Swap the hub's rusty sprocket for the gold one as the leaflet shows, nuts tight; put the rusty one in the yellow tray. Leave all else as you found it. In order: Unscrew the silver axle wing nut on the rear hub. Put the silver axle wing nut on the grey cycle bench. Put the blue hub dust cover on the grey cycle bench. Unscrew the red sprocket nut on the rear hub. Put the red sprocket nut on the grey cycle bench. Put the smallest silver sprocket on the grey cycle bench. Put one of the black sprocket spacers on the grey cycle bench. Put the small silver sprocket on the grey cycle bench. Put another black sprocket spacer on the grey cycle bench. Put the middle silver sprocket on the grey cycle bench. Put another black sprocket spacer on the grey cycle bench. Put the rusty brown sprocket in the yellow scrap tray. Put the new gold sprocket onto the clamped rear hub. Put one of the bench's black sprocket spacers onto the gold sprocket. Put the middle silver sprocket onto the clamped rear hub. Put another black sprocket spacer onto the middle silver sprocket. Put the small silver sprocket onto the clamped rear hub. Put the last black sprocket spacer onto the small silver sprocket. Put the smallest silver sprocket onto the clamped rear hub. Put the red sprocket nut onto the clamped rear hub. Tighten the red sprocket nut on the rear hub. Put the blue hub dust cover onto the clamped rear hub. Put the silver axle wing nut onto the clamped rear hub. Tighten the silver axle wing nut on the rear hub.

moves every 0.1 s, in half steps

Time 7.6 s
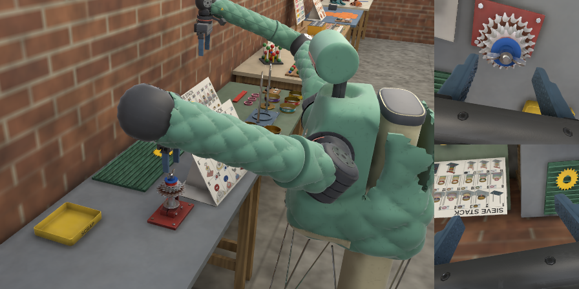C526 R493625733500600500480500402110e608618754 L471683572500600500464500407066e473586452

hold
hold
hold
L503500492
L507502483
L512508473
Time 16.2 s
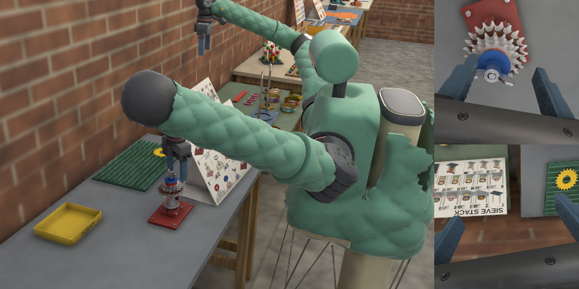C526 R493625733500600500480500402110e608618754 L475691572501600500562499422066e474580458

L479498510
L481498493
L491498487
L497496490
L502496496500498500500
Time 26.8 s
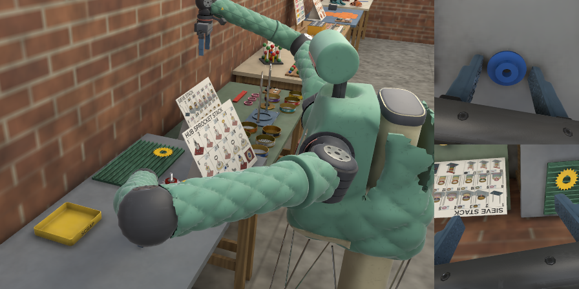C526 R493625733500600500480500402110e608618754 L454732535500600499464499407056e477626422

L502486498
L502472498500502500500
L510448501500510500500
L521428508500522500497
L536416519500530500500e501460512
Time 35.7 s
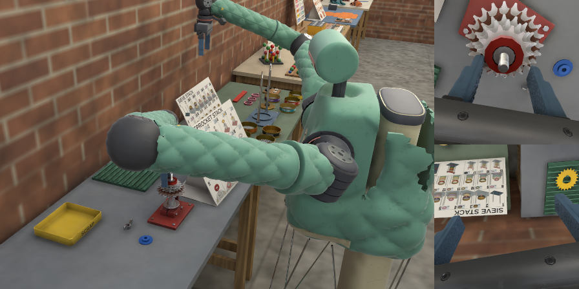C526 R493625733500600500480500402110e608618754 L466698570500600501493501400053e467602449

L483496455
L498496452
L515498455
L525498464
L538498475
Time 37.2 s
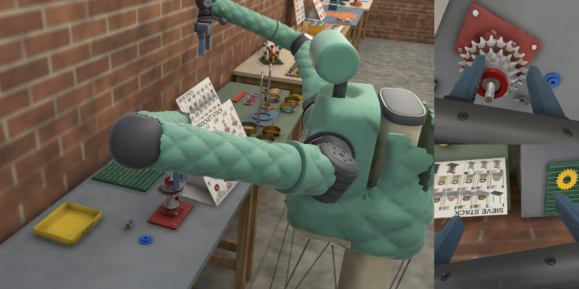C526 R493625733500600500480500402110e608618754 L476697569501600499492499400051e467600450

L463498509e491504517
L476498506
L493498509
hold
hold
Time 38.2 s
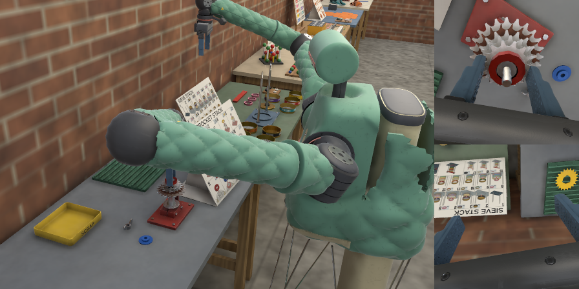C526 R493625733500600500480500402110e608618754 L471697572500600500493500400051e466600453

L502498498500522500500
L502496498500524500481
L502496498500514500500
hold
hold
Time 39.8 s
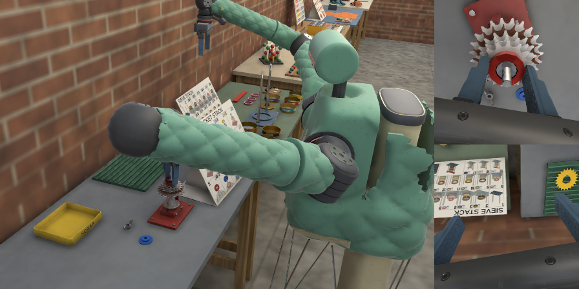C526 R493625733500600500480500402110e608618754 L471697572501600500557499418041e467596454

L502474498
L502456498
L502442496500502502500
L505442486500508500500e515480485
L510456473500516500500
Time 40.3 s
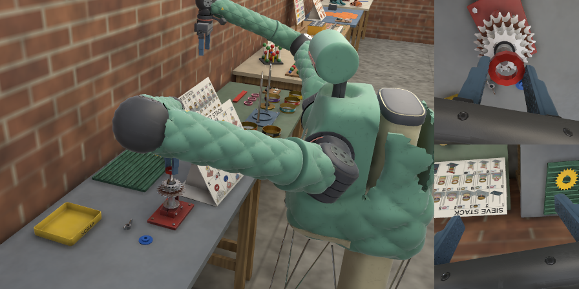C526 R493625733500600500480500402110e608618754 L472686571500600500553499415041e470592451

L516480451500524500500
L523504430500530500500
L526526420500536500500e521536428
L528540418500538500500e521540432
L526550424500538500500e519544438
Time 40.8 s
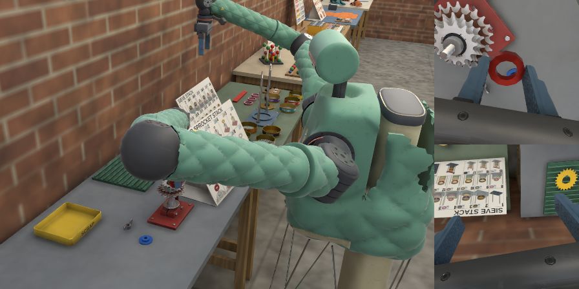C526 R493625733500600500480500402110e608618754 L477689555500600500529500404041e477597434

L525558430500538500500e518550445
L521564436498536500500e513552453
L520570442498536500500e509552459
L518578446500538500500e507554465
L517582455500538500500e502552476
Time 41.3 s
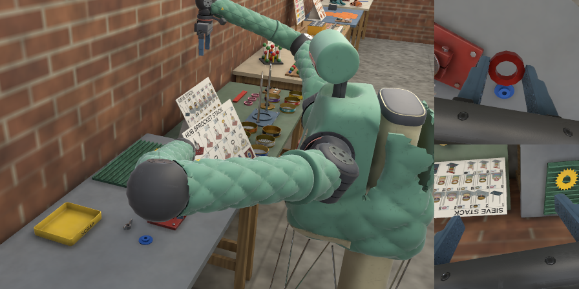C526 R493625733500600500480500402110e608618754 L482710538500600500492500400041e482611420

L513584463500538500500e495550488
L510584473500536500500e490552495
L507576483500532500500e487568493
L503562492500524500500e488570495
L502540496500514500500e488542503
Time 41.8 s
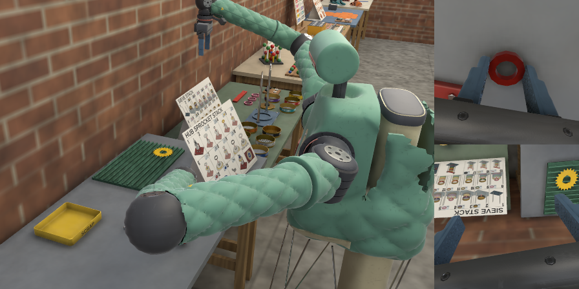C526 R493625733500600500480500402110e608618754 L484729533501600499465500406041e481626416

L502522496500504502511
L502508498
hold
hold
hold
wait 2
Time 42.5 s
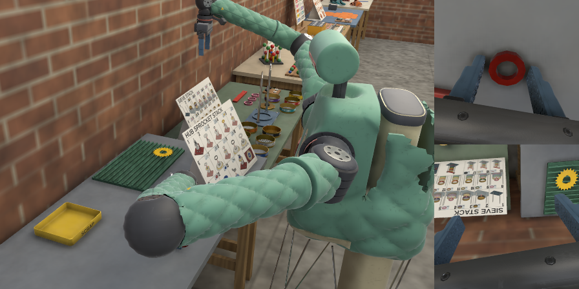C526 R493625733500600500480500402110e608618754 L484731533500600499464499407052e480628417

L502486498
L502472500
L505452508
L507436519500500500521e493464515
L511422539e481452536
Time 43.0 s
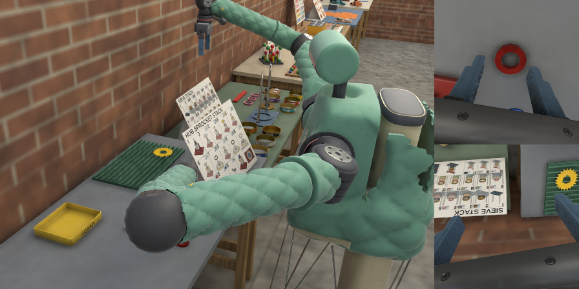C526 R493625733500600500480500402110e608618754 L484723535500600500464500407052e481624417

L512416557e468446557
L507418570e461448569
L500422576e460452577
L488428579e462454579
L476436578e466458579
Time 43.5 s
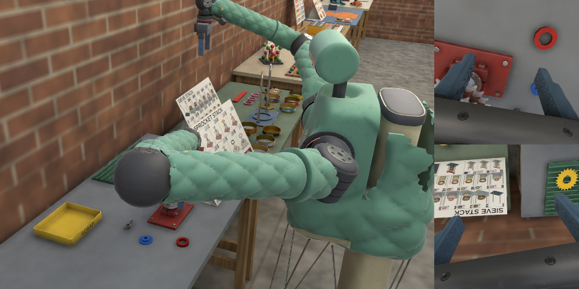C526 R493625733500600500480500402110e608618754 L485702553500600499464499407073e473610434

L464442579e466468579
L453454574e469478572
L450474560e473490562
L455498541e477504546
L470518522e480516532
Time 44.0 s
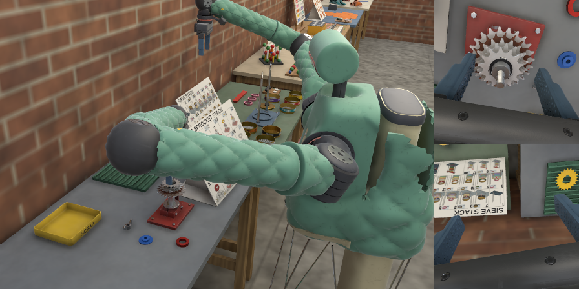C526 R493625733500600500480500402110e608618754 L473694571500600499464499407073e466604450

L486532507e483522519
L496528500
L502520498
hold
hold
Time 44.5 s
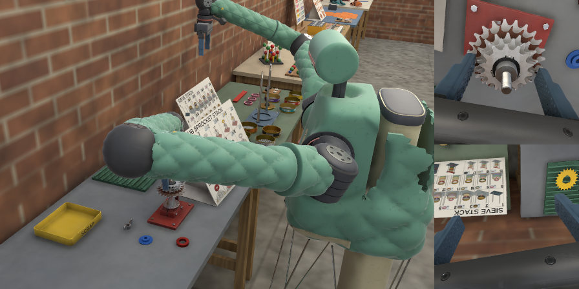C526 R493625733500600500480500402110e608618754 L471700572500600499464499407073e464607452

hold
L502498498502500500478
hold
hold
hold
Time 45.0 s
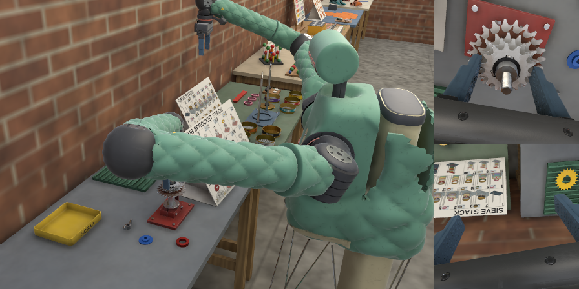C526 R493625733500600500480500402110e608618754 L471700572500600500464500407059e464607451

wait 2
L502486498
L502472498
L502452498
L502438496e510472499
L501440486
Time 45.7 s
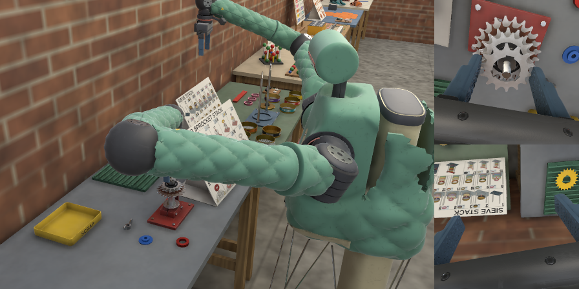C526 R493625733500600500480500402110e608618754 L471692572500600500464500407059e466603450

L500456472
L498482446
L496504424
L497526408e534528423
L499540400
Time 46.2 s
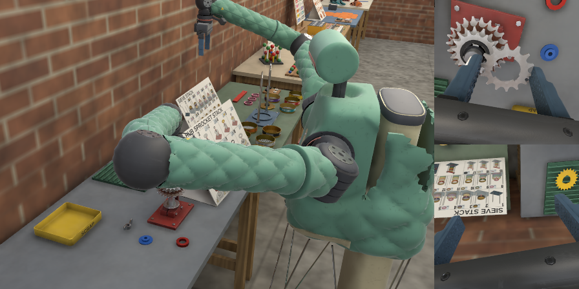C526 R493625733500600500480500402110e608618754 L470689557500600500464500407059e474605434

L497548402
L497556404498500500500
L497562410e539548431
L497568412e541548435
L498572418e540550441
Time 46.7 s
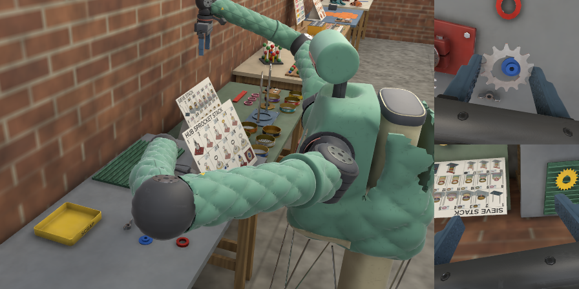C526 R493625733500600500480500402110e608618754 L469704533500600500464500407059e486617412

L498578424e536552447
L499586434e527550462
L498586446e518544473
L499576466e503536490
L501560482e492526503
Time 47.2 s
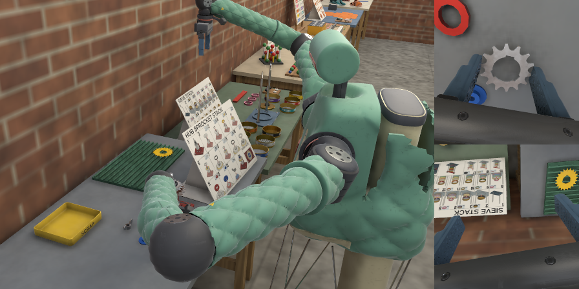C526 R493625733500600500480500402110e608618754 L468724519501600500464500407059e494629402

L501540492
L502520498500500500512
hold
L502500498
hold
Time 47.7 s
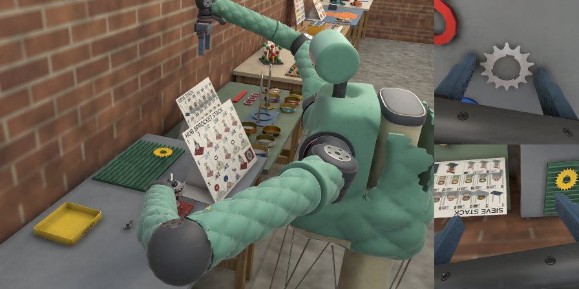C526 R493625733500600500480500402110e608618754 L468732518501600499464500407071e493632402

hold
hold
L502488498
L502474500
L503454508
L501434518500500502486e491470513
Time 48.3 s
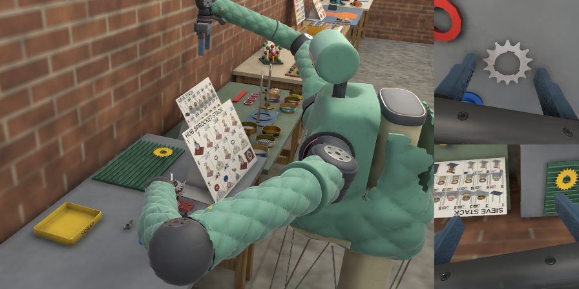C526 R493625733500600500480500402110e608618754 L469727518501600500464500407071e494630402

L503420536e478458528
L504412550e469454538
L505412562e460452551
L505414568e456450557
L505420572e453450568
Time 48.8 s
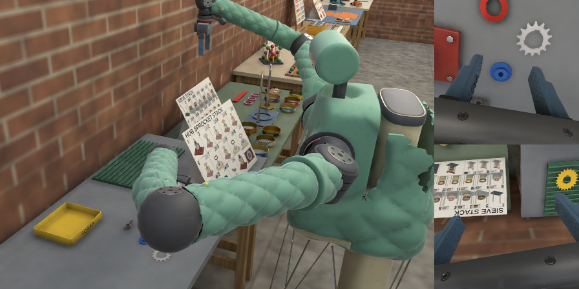C526 R493625733500600500480500402110e608618754 L469706532500600499464499407057e487618411

L506422576e453448570
L506430576e456452576
L504434582e454454582
L505440590e451458590
L507454590e451466596
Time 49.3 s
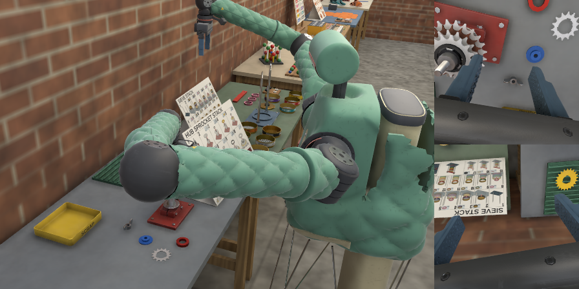C526 R493625733500600500480500402110e608618754 L470688554500600499464499407057e476605431

L508478584e455476590
L505502572e458492581
L504530552e463510565
L503552536e466524551
L503560518e471536536
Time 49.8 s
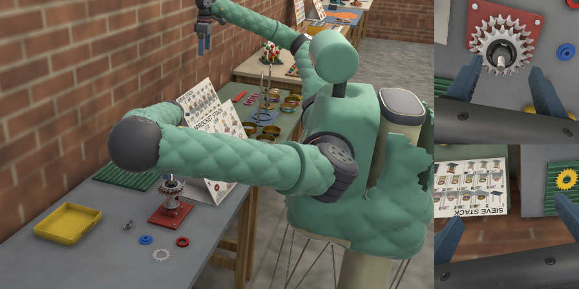C526 R493625733500600500480500402110e608618754 L471691571500600499464499407057e467603449

L502552506e478532524
L502536498502500500500e487524513
L504522498
L502508498
hold
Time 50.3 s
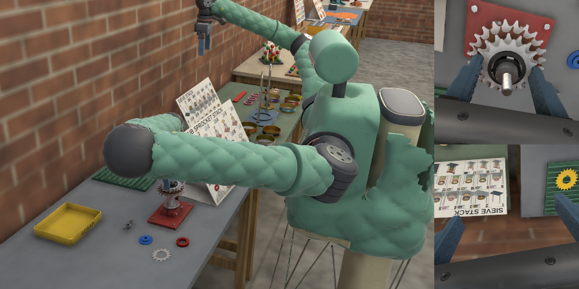C526 R493625733500600500480500402110e608618754 L471701572500600500464500407057e464607452

hold
L502498498500500500478
hold
hold
hold
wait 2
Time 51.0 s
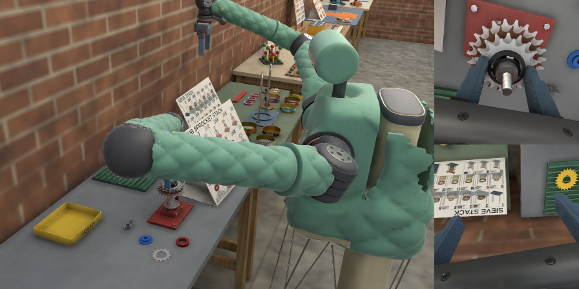C526 R493625733500600500480500402110e608618754 L471701572500600500464500407044e464607452

L502486498
L502472498
L502448498
L502434496e512470495
L497434490
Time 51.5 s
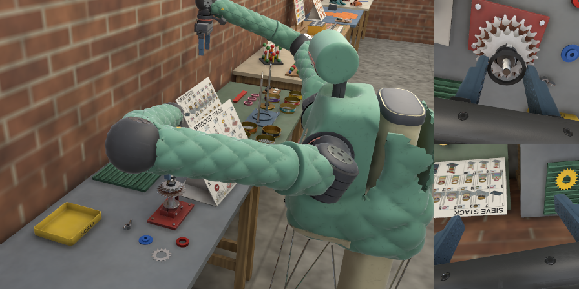C526 R493625733500600500480500402110e608618754 L471690572500600500464500407044e466603450

L489446483
L473476464
L456502447
L445530434e514534449
L440546426e514540449
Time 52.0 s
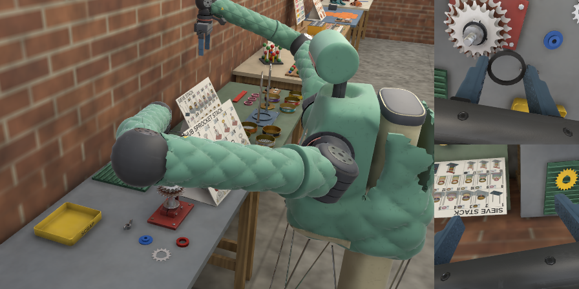C526 R493625733500600500480500402110e608618754 L461689560501600500464500407044e471604439

L440558424e514546449
L442564428e511546459
L445568432
L447568434
L447572434
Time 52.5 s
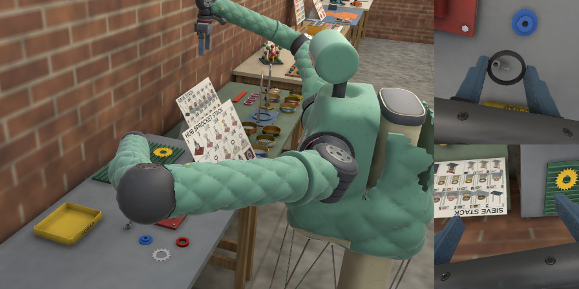C526 R493625733500600500480500402110e608618754 L445707542501600500464500407044e476616425

L449576436e506542477
L453578441e503542484
L460578449e499540490
L469572460e496536496
L482558475e492530503
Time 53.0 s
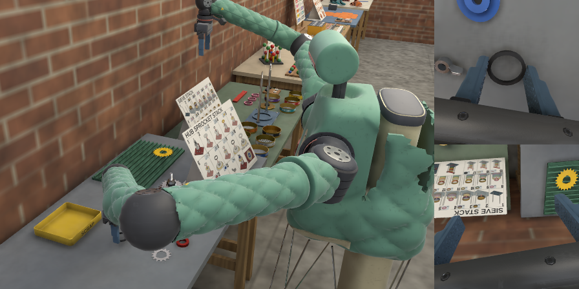C526 R493625733500600500480500402110e608618754 L434728529501600500464500407044e478627420

L493538488e490522507
L500522494500500500511e491514509
L500508498
hold
hold
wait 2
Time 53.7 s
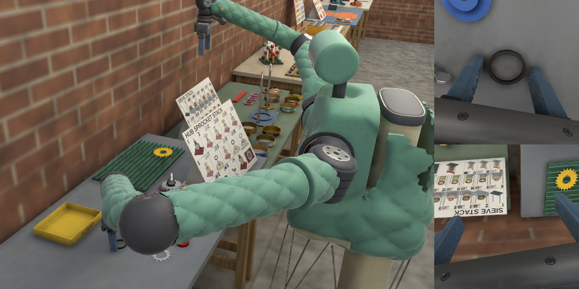C526 R493625733500600500480500402110e608618754 L434732529501600500464500407055e478629420

L502488498
L506474498
L518454499
L532438500500500502526e510476493
L550426502e513470491
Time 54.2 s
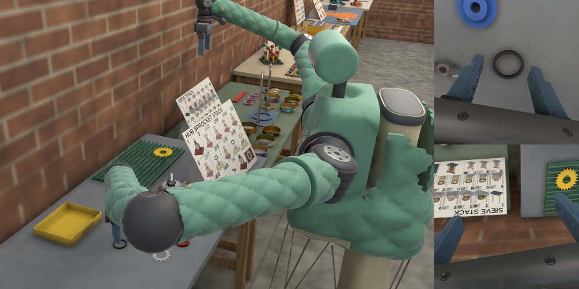C526 R493625733500600500480500402110e608618754 L438722529500600500464500407055e480626417

L565418507e517466487
L569418513e514468493
L568418519e506468504
L568418527e501464510
L567420533e495460518
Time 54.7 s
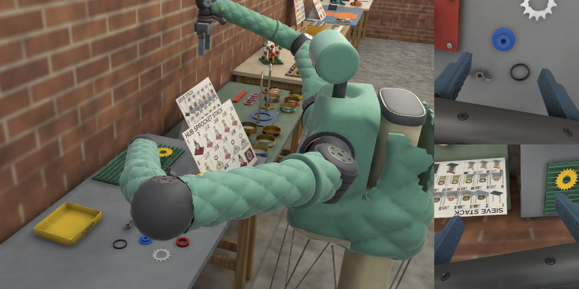C526 R493625733500600500480500402110e608618754 L456701534499600500464500407081e485617415

L563424543
L558426552
L553430562
L546438573e463452571
L536452586e454454588
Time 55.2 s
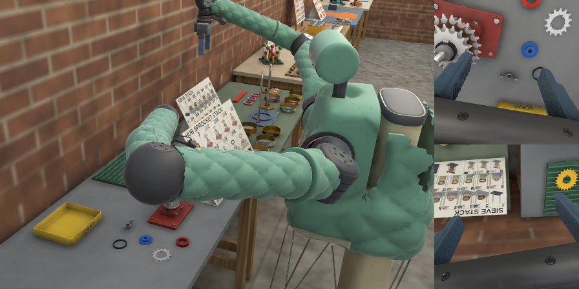C526 R493625733500600500480500402110e608618754 L469683551499600500464499407081e480605425

L525470590e449464598
L514500585e449484596
L506526574e450502588
L500556556e453524574
L497572536e460534559
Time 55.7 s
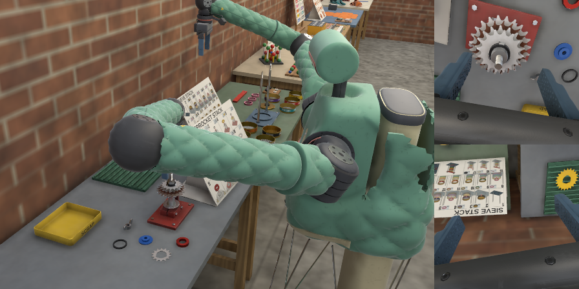C526 R493625733500600500480500402110e608618754 L471690570500600499464499407081e469601447

L499572518e469538538
L500558506e478532524
L502538498
L502520498
L502508500
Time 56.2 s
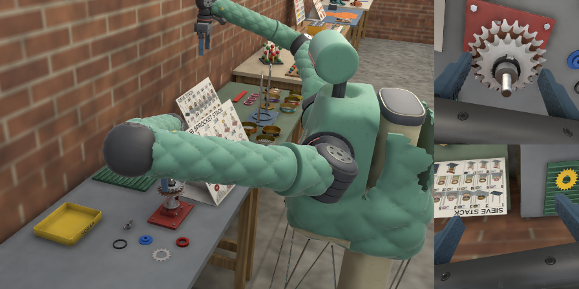C526 R493625733500600500480500402110e608618754 L471701572500600500464500407081e464607452

hold
L502498498
L502496496500500500478
hold
hold
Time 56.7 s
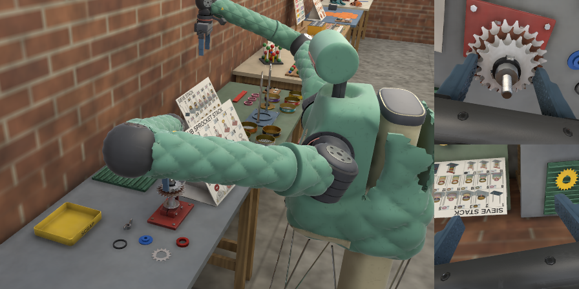C526 R493625733500600500480500402110e608618754 L471702572500600500464500407068e464607452

L502498498
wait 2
L502488498
L502476498
L502456498
L502442498
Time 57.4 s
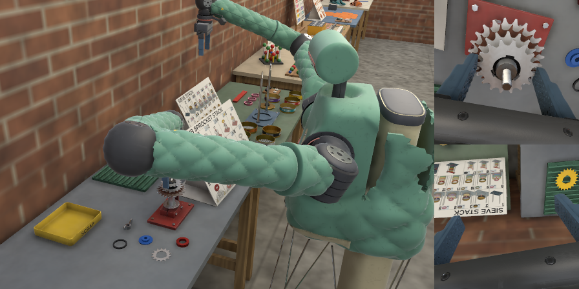C526 R493625733500600500480500402110e608618754 L471697572500600500464500407068e465605451

L498432500e510472499
L492436501e508472503
L477458508e499488512
L457484515e490504521
L438516523e478522534
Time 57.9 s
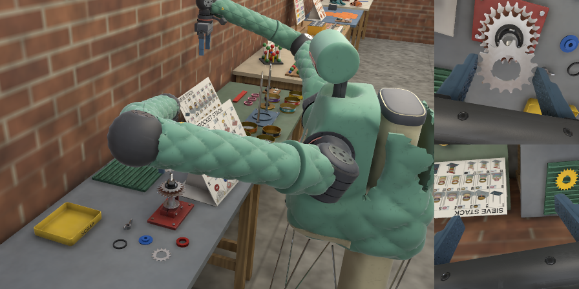C526 R493625733500600500480500402110e608618754 L466685574500600500464500407068e467600452

L426538528e471532540
L422556528e467540547
L422566528e468546549
L426570528e468550551
L428574527e468554553
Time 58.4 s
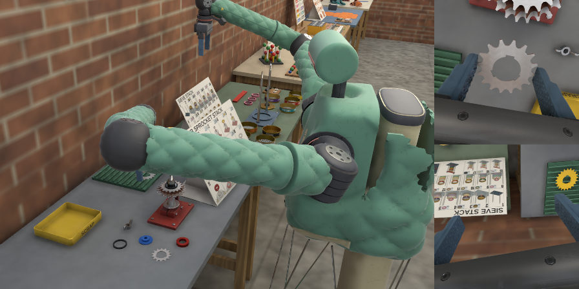C526 R493625733500600500480500402110e608618754 L448698581501600499464500407068e460609461

L434580525e470556550
L439582521e474558548
L447586520e475560546
L455584515e477560546
L469574510e483550537
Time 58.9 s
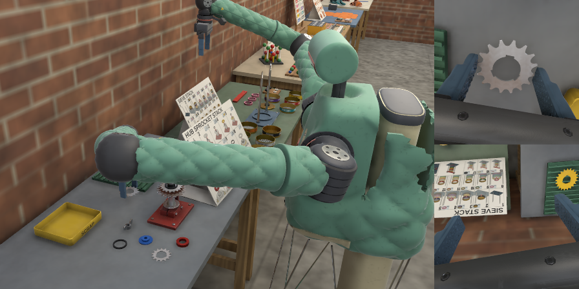C526 R493625733500600500480500402110e608618754 L431720588501600499464499407068e454623472

L482560505e486544531
L496538500e491532519
L502520498500500500511e493524517
L502508498e495518514
Le497508512
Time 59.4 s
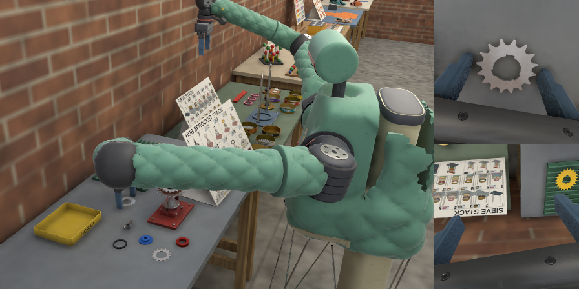C526 R493625733500600500480500402110e608618754 L428732589500600499464499407078e452628475

hold
hold
hold
hold
L502488498
L504474496
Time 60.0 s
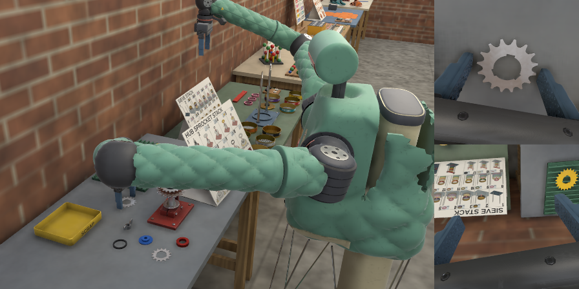C526 R493625733500600500480500402110e608618754 L428732589501600499464500407079e453628475

L516452493
L529436488500500500478
L549426480e510464479
L564422473e516454469
L574420468e519452462
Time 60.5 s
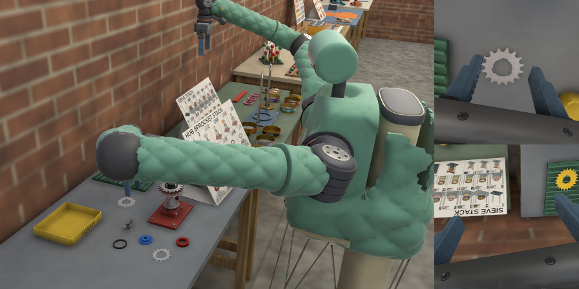C526 R493625733500600500480500402110e608618754 L435718586500600499464500407057e456618468

L580426468500500500500e519460462
L584430466e519466464
L586438466e520468466
L586446463e520472468
L586452465e518476471
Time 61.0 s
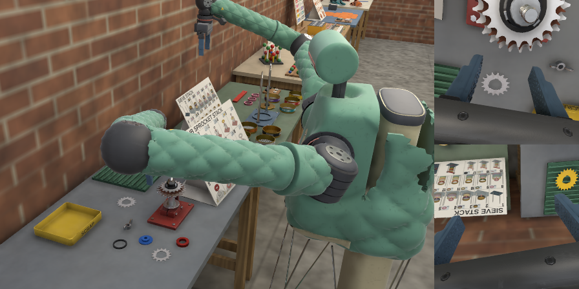C526 R493625733500600500480500402110e608618754 L458699577499600500464500407057e462607456

L576472470e510488479
L562492475e505496488
L537516483e496512500
L517530491e491520509
L506530496e489518511
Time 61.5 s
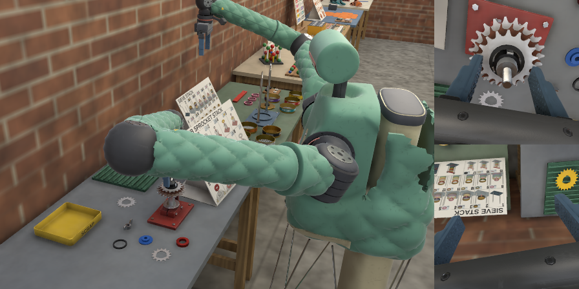C526 R493625733500600500480500402110e608618754 L471699572500600499464499407057e464606452

L502520498
hold
L504500498
L504496498500500500478
L502498498
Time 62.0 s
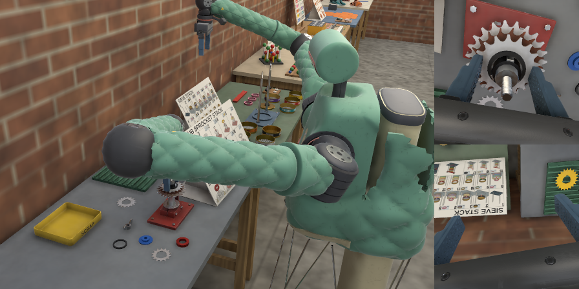C526 R493625733500600500480500402110e608618754 L471702572500600499464499407057e464607453

hold
hold
hold
hold
L500488498
L500476498
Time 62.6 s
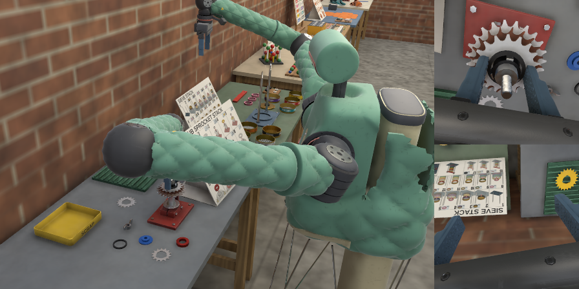C526 R493625733500600500480500402110e608618754 L471702572501600499464499407044e464607452

L500460498
L500448498
L500438498e510474497
L498438496e512472495
L483454489
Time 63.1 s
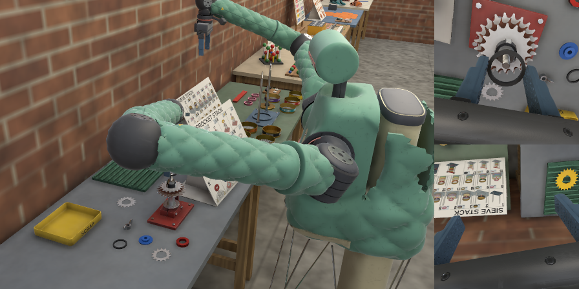C526 R493625733500600500480500402110e608618754 L471689572500600499464500407044e467601450

L464480477
L443508464
L426528455
L420542454e500536472
L420548454e498536478
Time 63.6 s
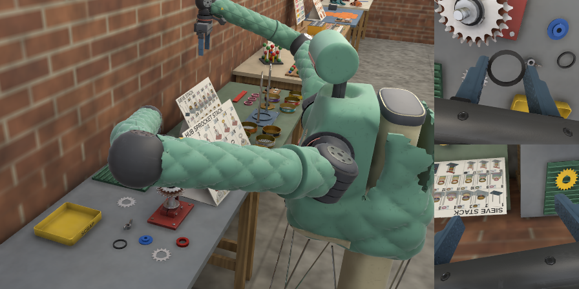C526 R493625733500600500480500402110e608618754 L453693562501600500464500407044e469606442

L422552454e497540482
L420558454500500502500e495544484
L420562454e493544488
L422564456e492542495
L427566457e490542499
